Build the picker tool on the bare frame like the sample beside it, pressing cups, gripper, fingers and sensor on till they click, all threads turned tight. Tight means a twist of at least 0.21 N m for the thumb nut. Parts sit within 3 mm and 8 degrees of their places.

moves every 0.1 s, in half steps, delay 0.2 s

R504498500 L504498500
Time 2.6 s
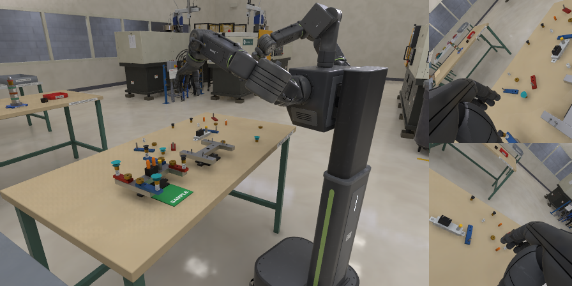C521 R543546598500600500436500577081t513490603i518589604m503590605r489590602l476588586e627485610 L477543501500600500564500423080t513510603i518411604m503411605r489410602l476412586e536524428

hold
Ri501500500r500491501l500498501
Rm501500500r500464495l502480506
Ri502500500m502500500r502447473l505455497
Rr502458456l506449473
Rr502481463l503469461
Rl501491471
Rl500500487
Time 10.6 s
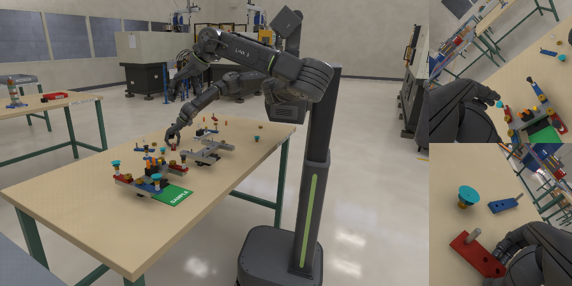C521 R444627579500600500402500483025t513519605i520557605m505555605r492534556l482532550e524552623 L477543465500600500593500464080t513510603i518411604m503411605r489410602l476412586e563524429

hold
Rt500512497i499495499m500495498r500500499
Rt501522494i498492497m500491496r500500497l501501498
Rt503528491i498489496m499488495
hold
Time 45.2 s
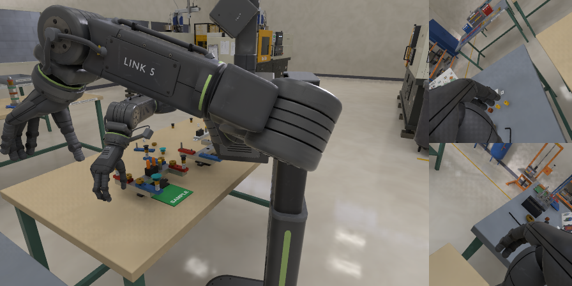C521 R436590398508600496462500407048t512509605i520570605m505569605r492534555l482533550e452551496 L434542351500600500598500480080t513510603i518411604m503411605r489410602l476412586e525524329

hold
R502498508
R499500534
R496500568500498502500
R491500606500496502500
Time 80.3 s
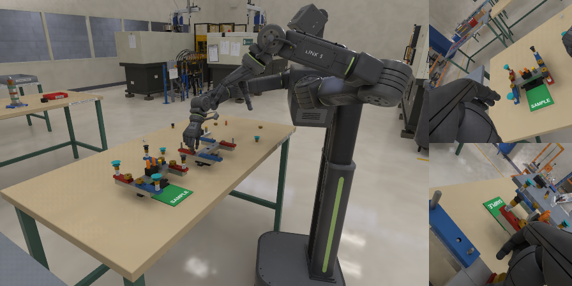C521 R479608517499600500464500407020t512515605i513561606m505536562r492534555l482533550e532556595 L513543435500600500598500480080t513510603i518411604m503411605r489410602l476412586e604524414

R437500544
R429500534
R441500532i498492499
Ri499488499
Ri500497499
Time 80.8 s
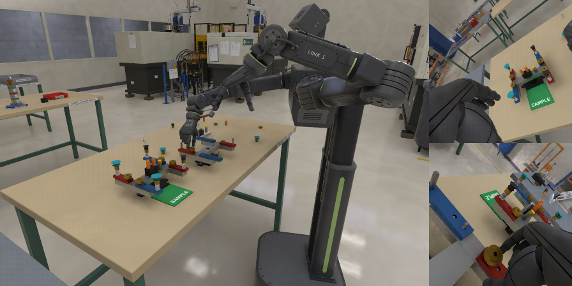C521 R472608525500600500464500407021t513518605i513566606m505536562r492534555l482533550e532556599 L513543434500600500598500481080t513510603i518411604m503411605r489410602l476412586e604524414

hold
R504498498i500501500
R502500500500500500500
hold
hold
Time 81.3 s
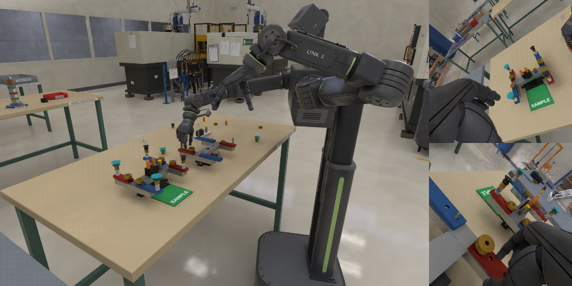C521 R470608527500600500464500407018t513518605i513561605m505536562r492534555l482533550e532557598 L513543435500600500598500480080t513510603i518411604m503411605r489410602l476412586e604524414

R489498470
R484498438
R506498430
R538498443e500488486
R567498464e497488530
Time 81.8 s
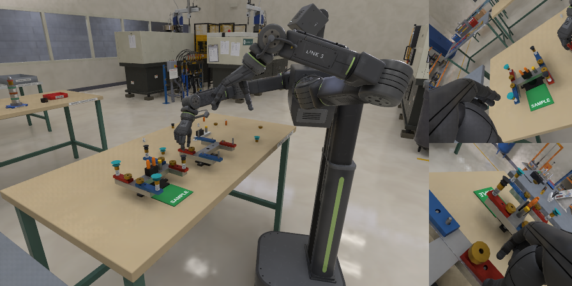C521 R467609521500600500464500407018t513518605i513561605m505536562r492534555l482533550e532557592 L513543435500600500598500480080t513510603i518411604m503411605r489410602l476412586e604524414

R579498479e497488544
R576496512t511504500e502492564
R559496542t514510500e506492578
R512498558t505506500
R468500555t500501500
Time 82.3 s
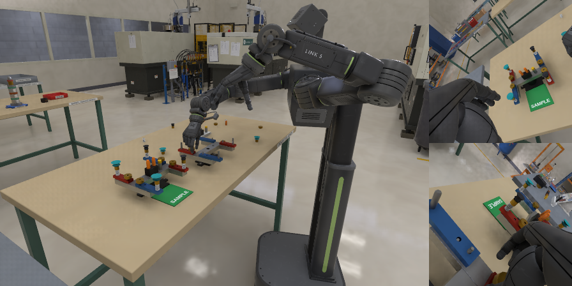C521 R478609516500600500464500407023t510513605i513561605m505536562r492534555l482533550e531555595 L513543436500600500598500480080t513510603i518411604m503411605r489410602l476412586e604524414

R435500544
R427500530t498499500
R430500498
R453498459i499489499
R498496440i500497500
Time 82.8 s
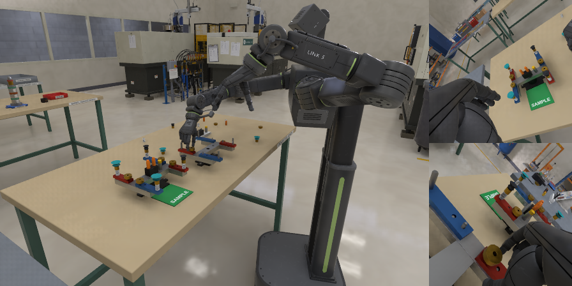C521 R473608524500600500464500407022t513518604i513570606m505536562r492534555l482533550e532556599 L514543434500600500598500481080t513510603i518411604m503411605r489410602l476412586e604524414

R540498447i500499500e497490484
R569498462i500501500
R577498478
R574498510t510504501
R557498542t513511500
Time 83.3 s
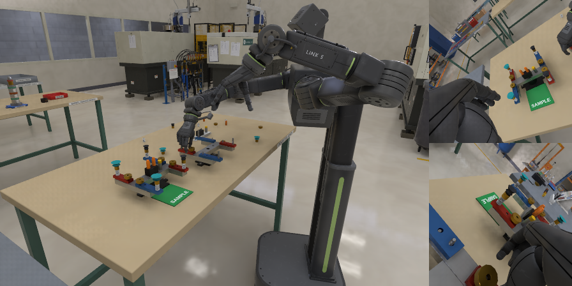C521 R473609516500600501464500407025t502511604i513561605m505536562r492534555l482533550e531555591 L513543435500600500598500480080t513510603i518411604m503411605r489410602l476412586e604524414

R512498560t505506500
R468498555t500501500
R437500544
R427500530t498499500
R428500498i498492499
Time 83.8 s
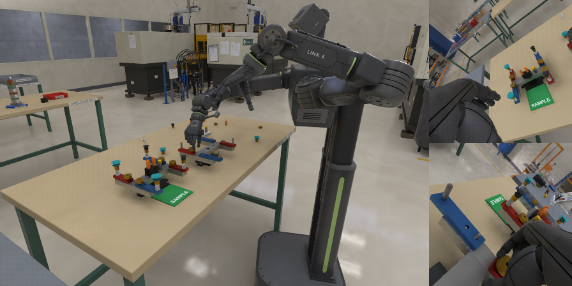C521 R478608523500600500464500407020t514518604i514565606m505536562r492534555l482533550e532555602 L514543435500600500598500480080t513510603i518411604m503411605r489410602l476412586e604524414

R451500460i499488499
R496498440i500497500e496492428
R540498447
R569496460i500501500
R577498478i500501500
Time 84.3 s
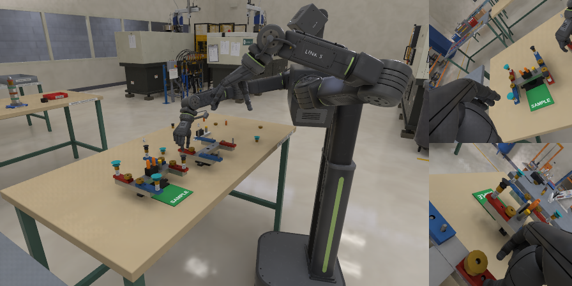C521 R468609519501600500464500407018t513517604i513560605m505536562r492534555l482533550e531556588 L513543435500600500598500480080t513510603i518411604m503411605r489410602l476412586e604524414

R574498510t510504501
R557496544t513511500
R512498560t505506500
R468498555t500501500
R435500544
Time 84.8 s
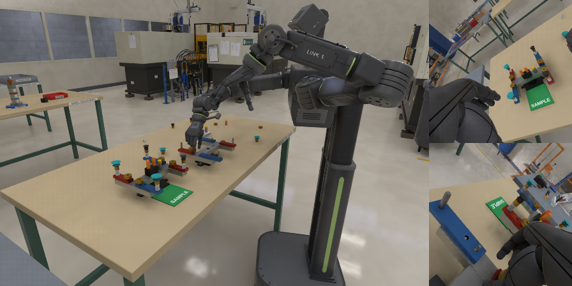C521 R480608518499600500464500407020t513516605i513561605m505536562r492534555l482533550e531554599 L513543435500600500598500480080t513510603i518411604m503411605r489410602l476412586e605524414

R425500528
R428500498i498491499
R453500459i499488499
R498498442i500497500e498492434
R540496447
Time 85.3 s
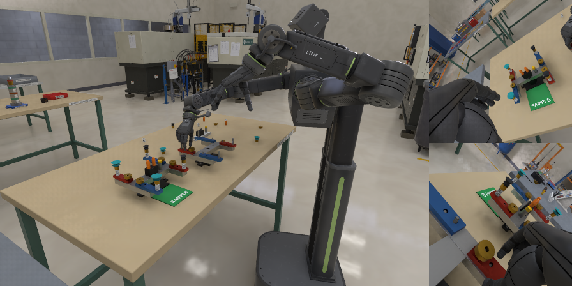C521 R469609524501600500464500407019t513518605i513562605m505536562r492534555l482533550e532556596 L513543435500600500598500480080t513510603i518411604m503411605r489410602l476412586e604524414

R569496460i500501500
R577498476i500501500
R574498510t509505500e504506562
R557498544t512511500
R510498560t504505500
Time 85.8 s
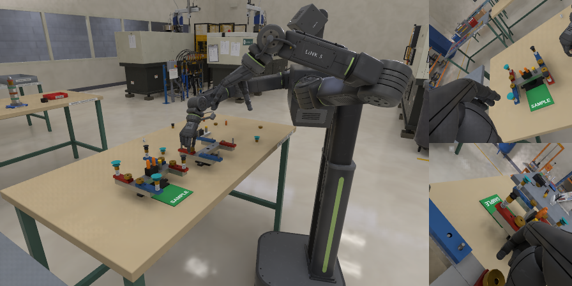C521 R476609516500600500464500407026t508510605i513561605m505536562r492534555l482533550e531554593 L513543436500600500598500480080t513510603i518411604m503411605r489410602l476412586e604524414

R468498555t500501500
R435498542
R427500528
R428502498i497492499
R451500460i499488499
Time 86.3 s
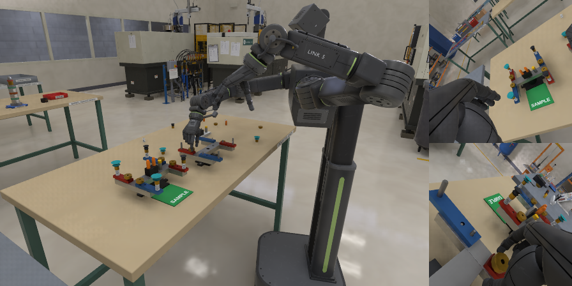C521 R475608524500600500464500407023t513518604i515571606m505536562r492534555l482533550e532557601 L514543434500600500598500481080t513510603i518411604m503411605r489410602l476412586e604524414

R496496442i500497500
R540496447e498488486
R569496460i500501500e497490526
R577498476t501500500e499488544
R574498510t510504501
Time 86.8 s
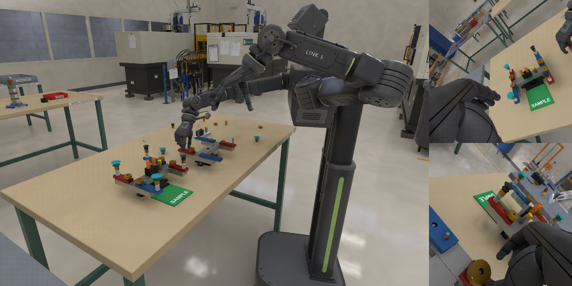C521 R470608517500600500464500407020t508516604i513560605m505536562r492534555l482533550e532557589 L513543435500600500598500480080t513510603i518411604m503411605r489410602l476412586e604524414

R557498544t513511500
R512498560t505506500
R472500551t500501500
R457500517
R464500487t498499500
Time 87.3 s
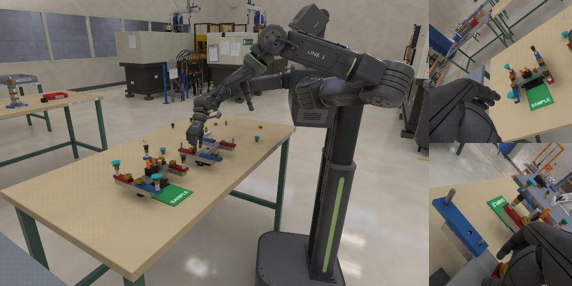C521 R480608522499600500464500407017t515518604i513561605m505536562r492534555l482533550e532555602 L514543435500600500598500480080t513510603i518411604m503411605r489410602l476412586e604524414

R473498483
Ri498494500
Ri500498500
hold
hold
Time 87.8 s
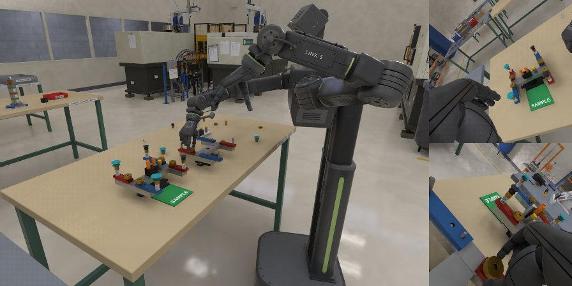C521 R474609520500600500464500407019t513518605i512561605m505536562r492534555l482533550e532557596 L513543435500600500598500480080t513510603i518411604m503411605r489410602l476412586e604524414

Ri500501500
hold
R502500502
R502500502
R502500500
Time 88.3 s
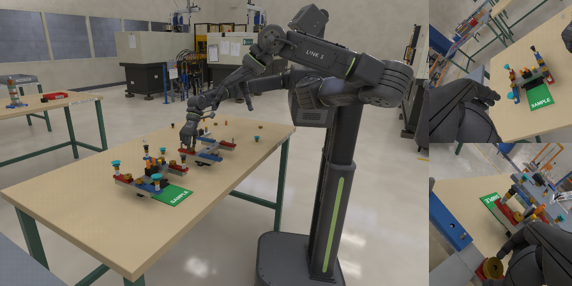C521 R474608520500600500464500407019t513517605i513561605m505536562r492534555l482533550e532557596 L513543435500600500598500480080t513510603i518411604m503411605r489410602l476412586e604524414

hold
hold
R502498502
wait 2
R504500502500498500500
hold
R506500502
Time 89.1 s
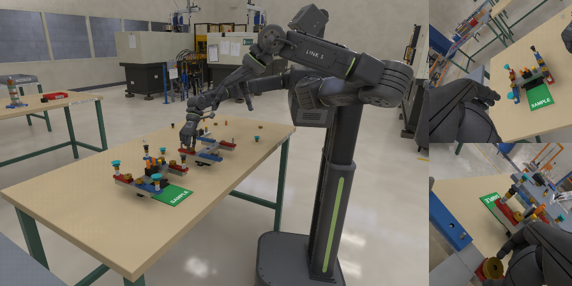C521 R474609520500600500464500407019t513517605i513561605m505536562r492534555l482533550e532557596 L513543435500600500598500480080t513510603i518411604m503411605r489410602l476412586e604524414

R504500502
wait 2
Rt500505500i500495500
hold
Rt500505500i500495500
Rt499500500i500499500
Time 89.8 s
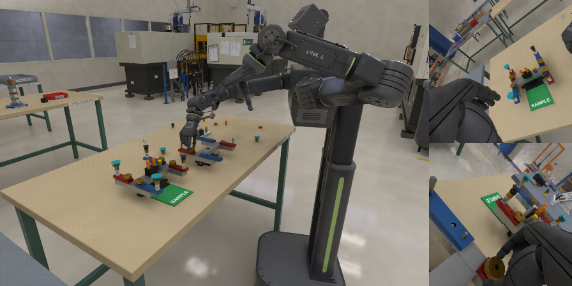C521 R474609520500600500464500407017t513518605i513560605m505536562r492534555l482533550e532557596 L513543435500600500598500480080t513510603i518411604m503411605r489410602l476412586e604524414

Rt501516495i502484495m500500499r500500499l500500499
Rt503531487i505470486m500500497r500500497l500500498
Rt506540478i508461477l501500498
Rt505539479m500500497l501501498
R504496502500504500500m500500497r500500498l501501498
R504496502500514500500r500500498
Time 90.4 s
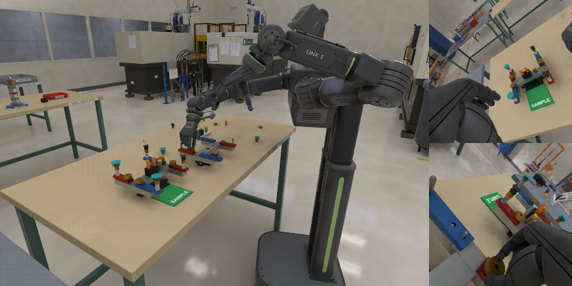C521 R474609520500600500464500407010t513524604i513556605m506536559r492534553l482533548e532557596 L513543435500600500598500480080t513510603i518411604m503411605r489410602l476412586e604524414

R504498502500522500500m500500497r500500498l500500498
R504498502500528500500e498480510
R502498502500530502500m500500497r500500498l500500498
R502498502500530502500
R502498502500530500500
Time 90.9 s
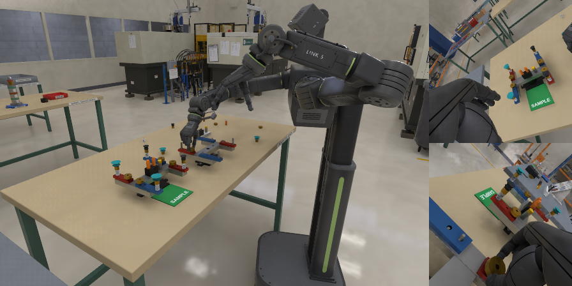C521 R474609520500600500455500411010t512524604i513557605m506536556r492534550l482534545e532556598 L513543435500600500598500480080t513510603i518411604m503411605r489410602l476412586e604524414

R502498502500530500500t507538479m500501499r500501498l500501499
R502498502500530500500
R502498502500530500500
R500496502500530500500
R500498502500530500500
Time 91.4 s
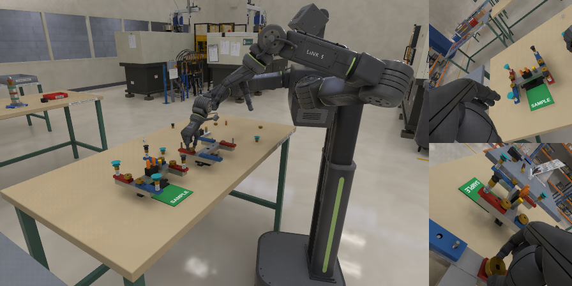C521 R475609520500600500437500423010t510524604i513557605m506537553r492534548l482535543e531552599 L513543435500600500598500480080t513510603i518411604m503411605r489410602l476412586e604524414

R500498502500530500500t510538479r500501499l500500499
R502498502500530500500
R500498504500530502500e498488490
R502498504500530502500
R502498504500532500500t511538478i507462478r499501500
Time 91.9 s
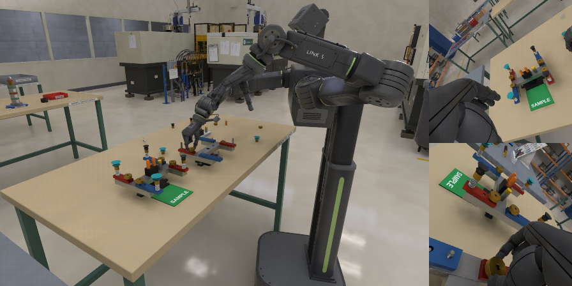C521 R475609520500600500422500438010t509524604i514556605m506537553r492535547l482535543e531550598 L513543435500600500598500480080t513510603i518411604m503411605r489410602l476412586e604524414

R502498502500532500500
R500498502500532500500e502514488
R500498502500530500500e502526486
R502498502500530500500e504536488
R502498502500530500500e504534486
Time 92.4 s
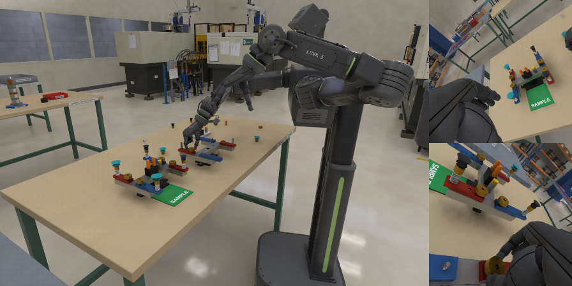C521 R474609520500600500410500456010t512524604i513556605m506537553r491536547l482535542e531549596 L513543435500600500598500480080t513510603i518411604m503411605r489410602l476412586e604524414

R502496500500530500500
R502498500500530500500e501518478
R502498502500530500500
R502498502500530500500
R502498502500530500500
